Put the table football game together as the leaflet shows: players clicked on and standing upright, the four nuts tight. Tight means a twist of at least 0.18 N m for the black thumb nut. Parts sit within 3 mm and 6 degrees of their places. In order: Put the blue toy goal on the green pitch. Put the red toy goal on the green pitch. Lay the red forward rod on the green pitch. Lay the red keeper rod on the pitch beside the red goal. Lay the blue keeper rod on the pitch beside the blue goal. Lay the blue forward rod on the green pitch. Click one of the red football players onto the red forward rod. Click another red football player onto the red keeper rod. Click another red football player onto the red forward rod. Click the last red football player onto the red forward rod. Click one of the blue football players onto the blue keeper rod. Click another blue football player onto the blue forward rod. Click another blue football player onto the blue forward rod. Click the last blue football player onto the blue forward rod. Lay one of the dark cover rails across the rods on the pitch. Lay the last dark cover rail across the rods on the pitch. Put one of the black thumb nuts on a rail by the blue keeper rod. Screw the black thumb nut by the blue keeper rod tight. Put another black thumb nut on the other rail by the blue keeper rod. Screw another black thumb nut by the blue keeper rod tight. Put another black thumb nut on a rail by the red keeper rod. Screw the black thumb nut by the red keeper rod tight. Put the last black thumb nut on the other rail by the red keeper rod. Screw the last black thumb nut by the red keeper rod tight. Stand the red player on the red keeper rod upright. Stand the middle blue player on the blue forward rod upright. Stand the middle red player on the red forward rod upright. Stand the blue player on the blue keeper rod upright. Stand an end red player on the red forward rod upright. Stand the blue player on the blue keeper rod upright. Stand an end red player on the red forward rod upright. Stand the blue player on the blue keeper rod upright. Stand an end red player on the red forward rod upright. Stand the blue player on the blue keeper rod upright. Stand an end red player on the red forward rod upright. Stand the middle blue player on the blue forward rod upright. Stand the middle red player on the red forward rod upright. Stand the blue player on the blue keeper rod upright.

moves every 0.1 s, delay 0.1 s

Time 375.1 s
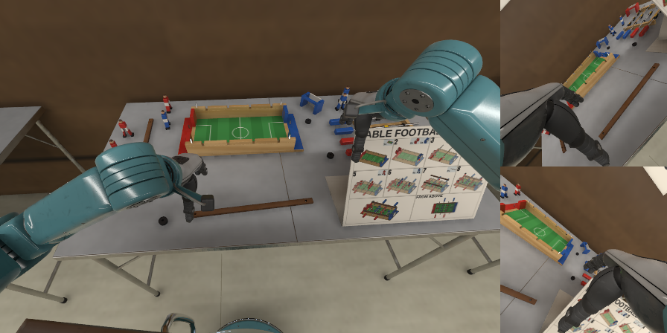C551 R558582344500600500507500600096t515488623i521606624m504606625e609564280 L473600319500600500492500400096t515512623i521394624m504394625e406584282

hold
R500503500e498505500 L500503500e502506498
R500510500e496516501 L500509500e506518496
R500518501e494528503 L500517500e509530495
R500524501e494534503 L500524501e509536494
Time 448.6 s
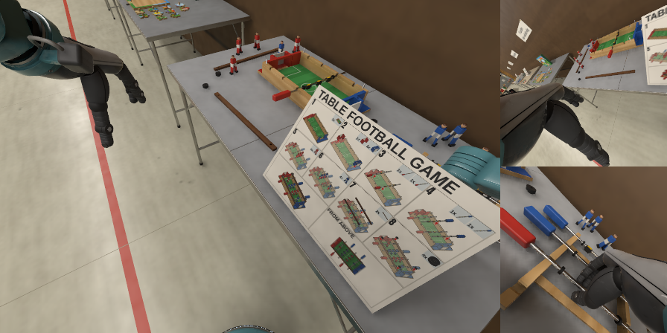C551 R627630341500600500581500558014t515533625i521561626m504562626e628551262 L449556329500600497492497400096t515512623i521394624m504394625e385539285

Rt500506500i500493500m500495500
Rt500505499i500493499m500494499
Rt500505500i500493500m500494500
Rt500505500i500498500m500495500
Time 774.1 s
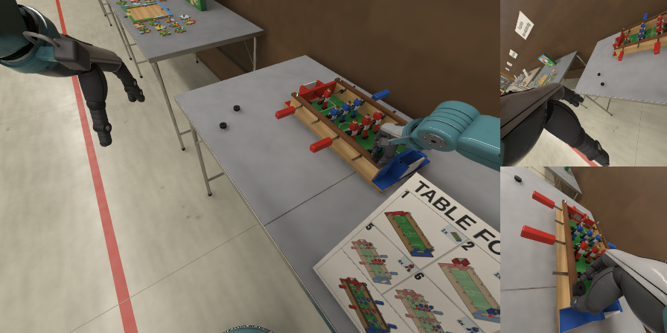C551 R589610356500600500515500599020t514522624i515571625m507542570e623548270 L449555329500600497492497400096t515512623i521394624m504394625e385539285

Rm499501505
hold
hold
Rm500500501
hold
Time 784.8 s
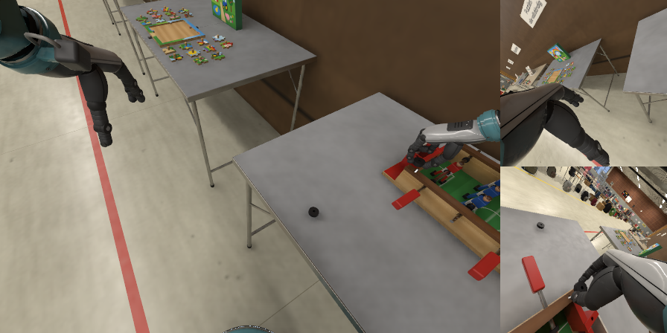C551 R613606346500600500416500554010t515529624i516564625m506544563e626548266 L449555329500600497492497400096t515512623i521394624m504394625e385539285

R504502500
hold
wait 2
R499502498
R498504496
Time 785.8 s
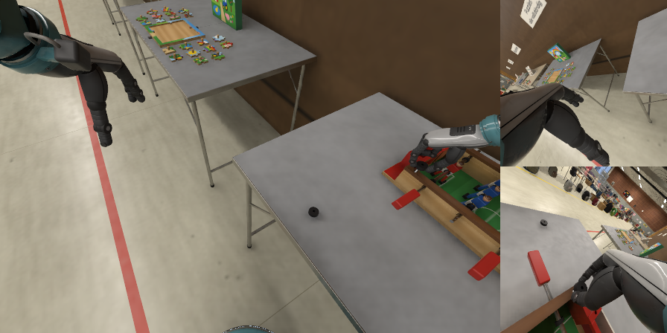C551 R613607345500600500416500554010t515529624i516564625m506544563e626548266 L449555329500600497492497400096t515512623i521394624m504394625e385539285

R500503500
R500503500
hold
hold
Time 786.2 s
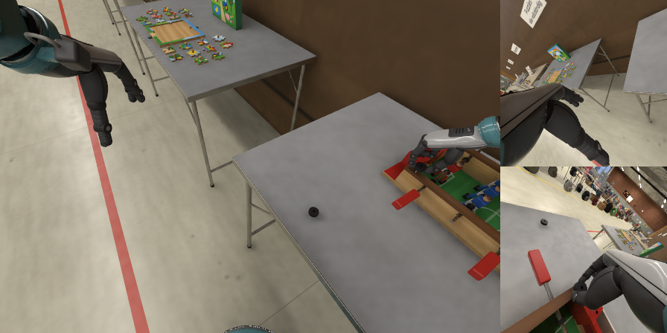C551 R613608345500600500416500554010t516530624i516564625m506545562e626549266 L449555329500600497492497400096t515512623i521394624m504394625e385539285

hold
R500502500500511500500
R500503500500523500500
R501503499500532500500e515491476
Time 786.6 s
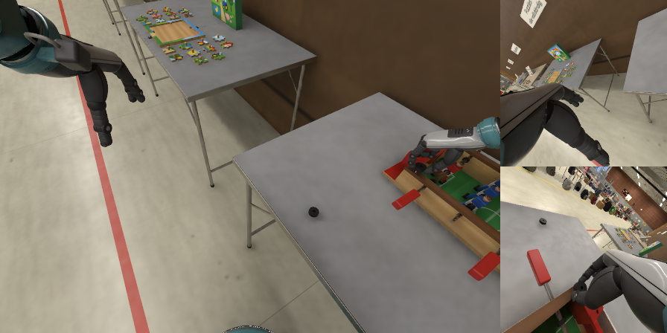C551 R613609345500600500426501567010t516530624i516564625m506545562e628549262 L449555329500600497492497400096t515512623i521394624m504394625e385539285

R501503500500537500500
R501502500500538500500
R501501499500537500500
R500502499500536500500
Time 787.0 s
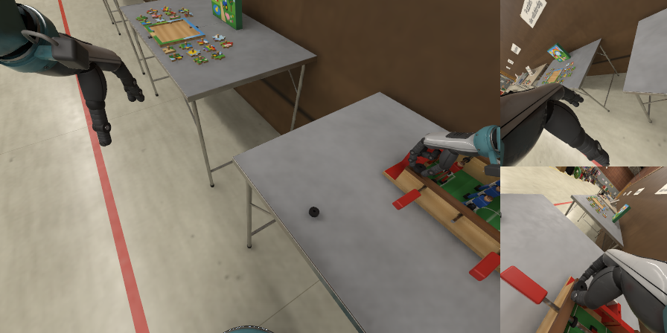C551 R613609345500600499464501593010t516530624i516565625m506545562e633544254 L449555329500600497492497400096t515512623i521394624m504394625e385539285

R500502500500537500500
R501501500500539500500
R501501500500541500500
R501502500500545500500
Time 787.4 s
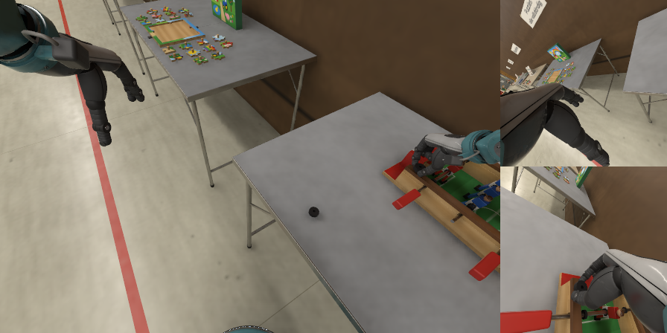C551 R613609346499600499525501597010t516530624i516565625m506545562e632545255 L449555329500600497492497400096t515512623i521394624m504394625e385539285

R501502500500549499500
R502501500500551499500
R502501500500551499500
R502501500499551499500e474509537
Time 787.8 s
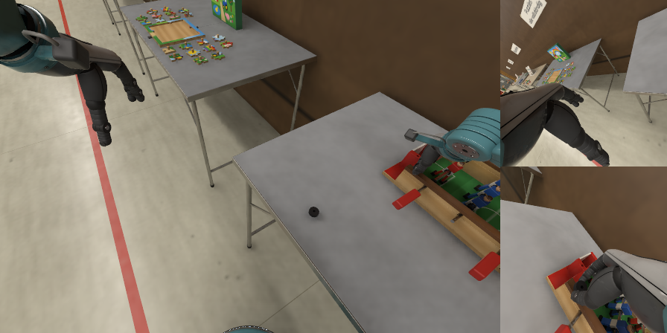C551 R613609346499600501577500564010t517530624i516564625m506545562e626549266 L449555329500600497492497400096t515512623i521394624m504394625e385539285

R502501500499551499500
R502501500499550499500
R502501499499550500500
R501501499499550500500
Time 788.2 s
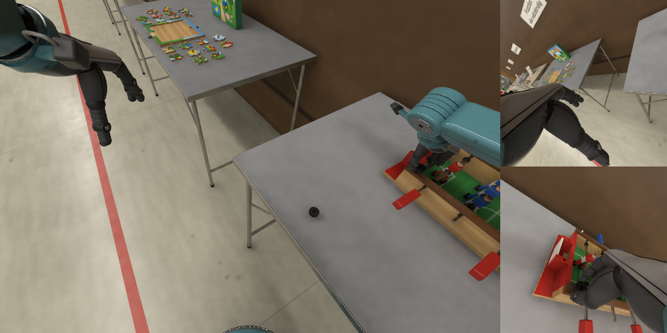C551 R614609346500600500600501495011t517529625i516563625m506545562e613553281 L449555329500600497492497400096t515512623i521394624m504394625e385539285

R501501499499545499500e464500528
R501501499500527499500
hold
R500501499500501500500
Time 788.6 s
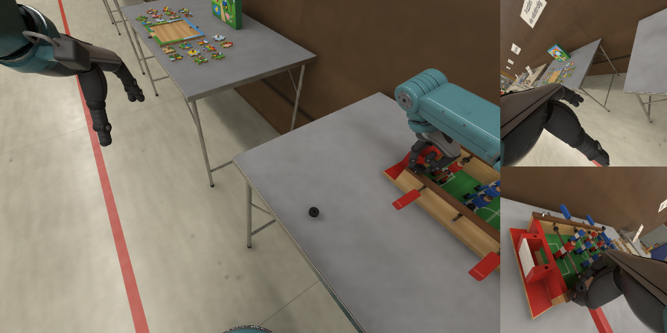C551 R614609346500600500584500446011t517529625i516563625m506545562e603553288 L449555329500600497492497400096t515512623i521394624m504394625e385539285

hold
R500500500500500500500
hold
hold
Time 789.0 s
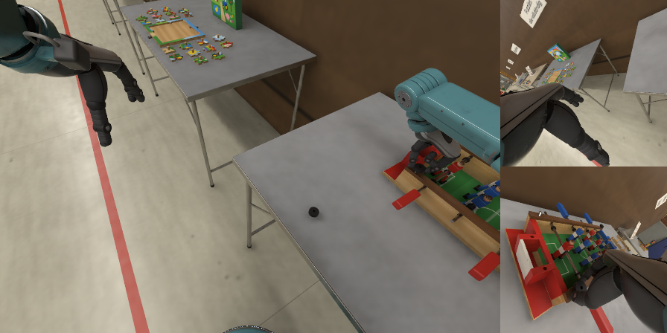C551 R614609346500600500584500445011t517529625i516563625m506545562e603553289 L449555329500600497492497400096t515512623i521394624m504394625e385539285

hold
hold
R500500500500500500500
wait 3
Rt501511497i501490497
Rt500503499i500498499
Rt500499500i500501500
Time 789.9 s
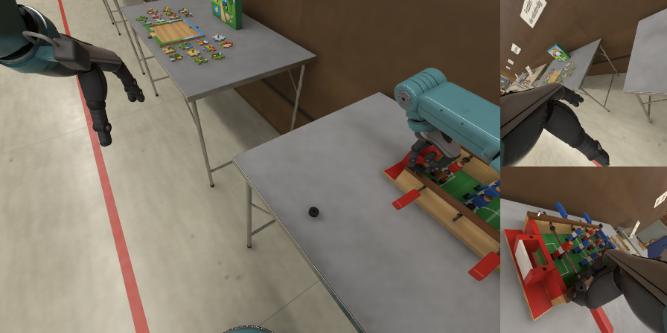C551 R614609346500600500583500445013t517527625i516565625m506545562e602553289 L449555329500600497492497400096t515512623i521394624m504394625e385539285

Rt500499500i500501500
Rt500498500i500502500
Rt500498500i500502500
Rt499493500i500506500m500499503
Rt499495500m500498507
Ri499504500m500498507
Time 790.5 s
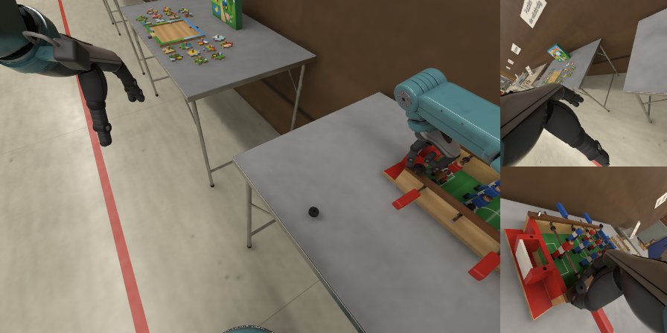C551 R614609346500600500584500445021t516521625i516571625m506544567e602553289 L449555329500600497492497400096t515512623i521394624m504394625e385539285

Rt499499500m500499507
R499500503500499500500m500500505
R496500511500497500500
R494500515500493500500m500501502
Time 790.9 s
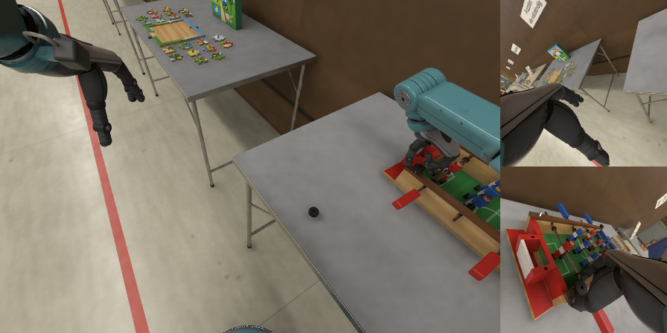C551 R613609348500600500585500447022t516521625i515572625m506543573e600553290 L449555329500600497492497400096t515512623i521394624m504394625e385539285

R496500505500486500500
R497500492500480500500m500500501
R497500485500478500500
R495500485500478500500
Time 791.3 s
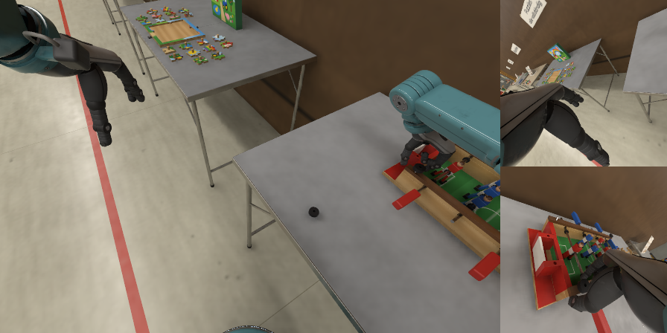C551 R611609346500600500597500474023t516521625i515574625m506543574e607554285 L449555329500600497492497400096t515512623i521394624m504394625e385539285

R493501486500478500500i500498500
R492500488500478500500
R491500490500478501500i500497500e517495485
R490500493500478501500
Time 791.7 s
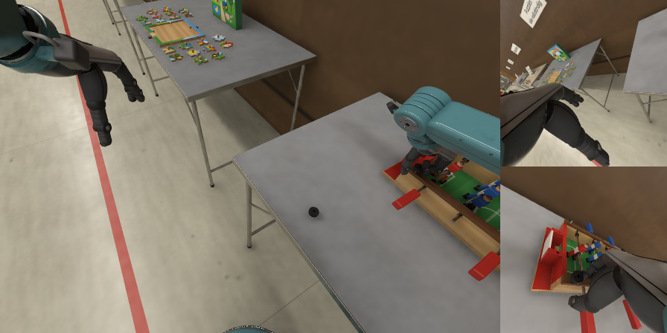C551 R608610341500600500600500502023t516521625i515574626m506543574e617553277 L449555329500600497492497400096t515512623i521394624m504394625e385539285

R489500495500478500500
R489500497500478500500i500497499
R490500500499478500500i501497499
R492500504500478501500
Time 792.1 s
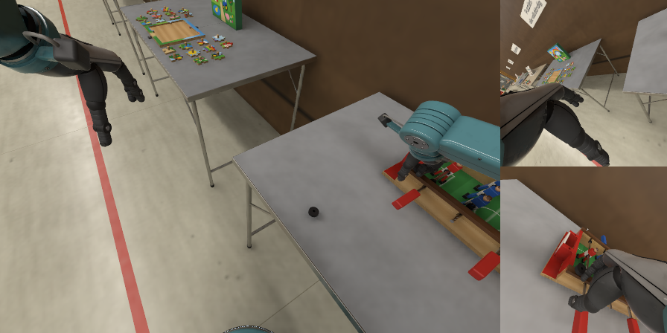C551 R604609340501600500594499534022t516521625i514571625m506543574e621552272 L449555329500600497492497400096t515512623i521394624m504394625e385539285

R496500509500478501500i501499500
R503501510500478500500
R508500508500478500500
R512500506500478500500i500503501e512491484
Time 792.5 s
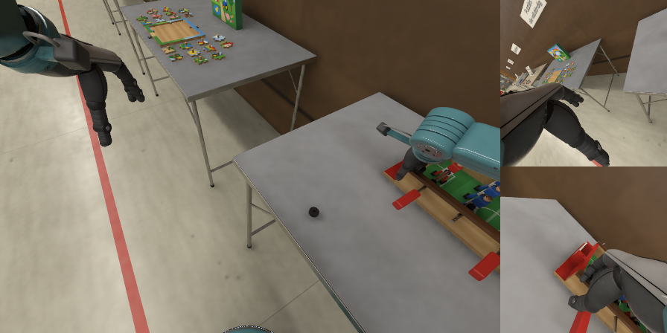C551 R604609343500600500575500566020t516521625i516568625m506543574e625550267 L449555329500600497492497400096t515512623i521394624m504394625e385539285

R514501504500478500500i500504501e512490483
R514500503500478500500i499504501
R515500500500479501500i499505501
R517501498500479500500i499505501
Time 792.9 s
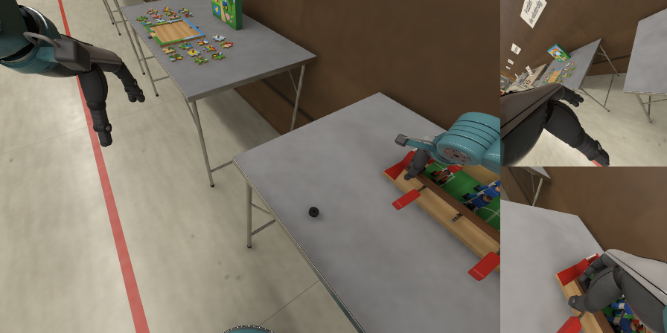C551 R609609344500600500550500587022t516521625i516572626m506543574e630547260 L449555329500600497492497400096t515512623i521394624m504394625e385539285

R518501496500479500500i498504500
R517501493500479500500
R515501491500479500500
R512500491500478501500
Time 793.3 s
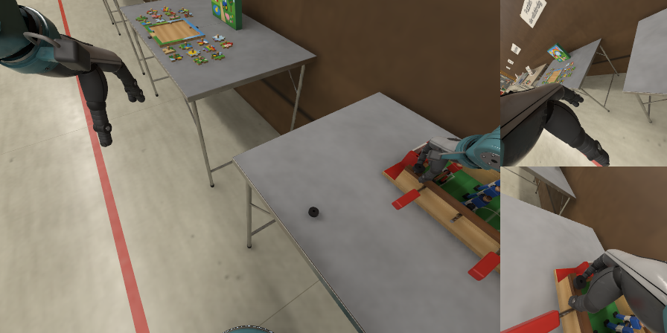C551 R615610342501600500524500597024t516521625i514575626m506543574e634544252 L449555329500600497492497400096t515512623i521394624m504394625e385539285

R509500490500478501500i500498500
R507500489500478500500i500496500
R505501489500478500500i501496499
R503500489500478500500i501495499
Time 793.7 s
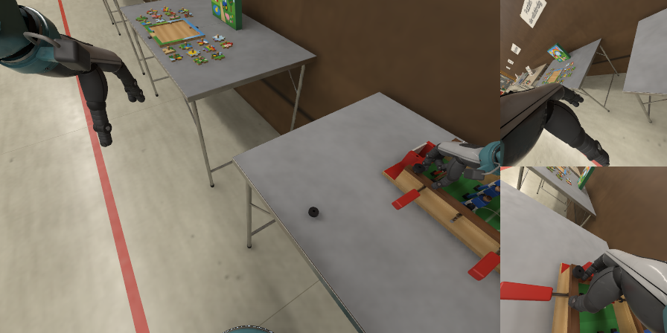C551 R618610337500600500488500599023t516521625i514575625m506543574e636542246 L449555329500600497492497400096t515512623i521394624m504394625e385539285

R499500490500477500500
R495500492500477500500i502496500
R491500497500477500500
R490501503500477500500
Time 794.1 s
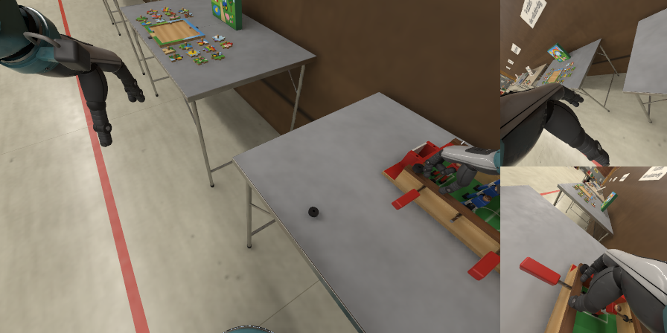C551 R616610335500600500457500590021t516521625i516569625m506543574e636542245 L449555329500600497492497400096t515512623i521394624m504394625e385539285

R493500508500477500500i500501500
R495501511499477500500
R497500513499478500500i499504501e490506527
R498500513500478500500i499504501
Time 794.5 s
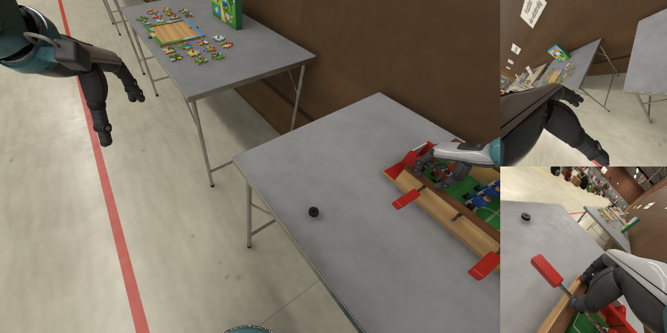C551 R614610338499600500433500574020t516521625i516569625m506543574e633546254 L449555329500600497492497400096t515512623i521394624m504394625e385539285

R501500514501478499500
R503500514500481499500i498505500
R503500509500489499500
hold
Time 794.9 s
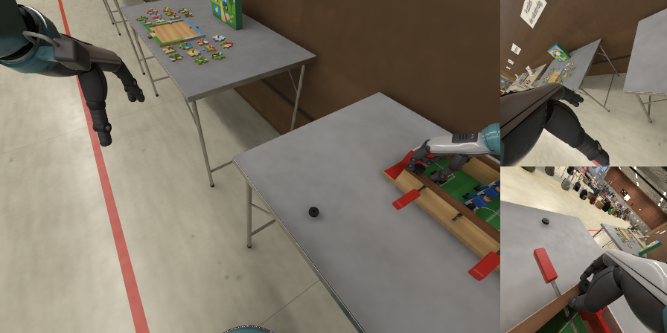C551 R614610343500600500416500554024t516521625i515575625m506543574e627548264 L449555329500600497492497400096t515512623i521394624m504394625e385539285

R501500500
hold
Ri500498500
Ri500497500
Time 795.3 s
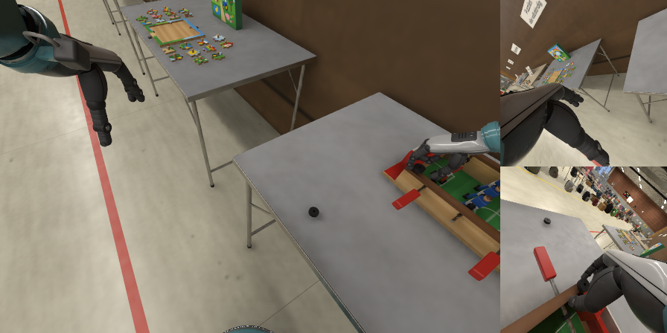C551 R614610343500600500416500554024t516521625i514575625m506543574e627548264 L449555329500600497492497400096t515512623i521394624m504394625e385539285

R502500501i500497500
R505500505i500496500
R508499508
R511499507i501495499
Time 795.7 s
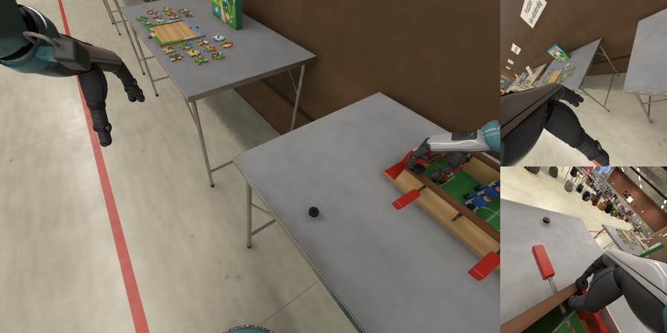C551 R616610345500600500416500554024t516521625i514575626m506543574e626548267 L449555329500600497492497400096t515512623i521394624m504394625e385539285

R512500504i501494499
R513500499
R513500495i501493499
R513500490
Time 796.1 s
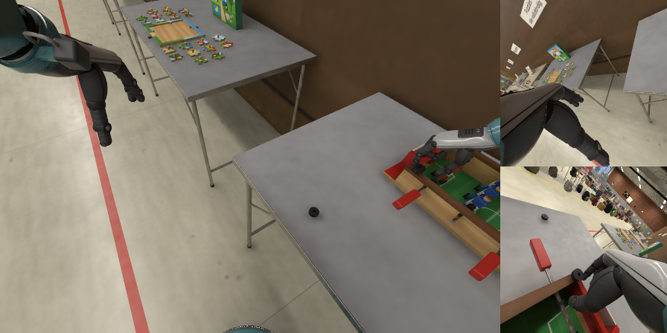C551 R621609346500600500416500554023t516521625i514575625m506543574e624549269 L449555329500600497492497400096t515512623i521394624m504394625e385539285

R510501487i501493499
R505501483i501494499
R498501483
R491500486i500500501
